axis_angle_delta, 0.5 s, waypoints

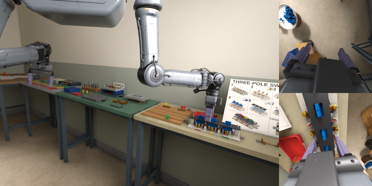R 155 -619 63, -1 0 -100, -81 58 1, 65. L 314 358 177, 10 20 -97, 38 -91 -15, 94. Base. Camera -573 -210 334, 98 -4 -21, -3 -100 5

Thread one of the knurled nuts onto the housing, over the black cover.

right position: 4.8 -0.1 2.9; rotation: -0.01 0.00 1.00 11.4; gripper: 4.0
left position: 0.0 0.0 0.0
base: 0.0 0.0 0.0
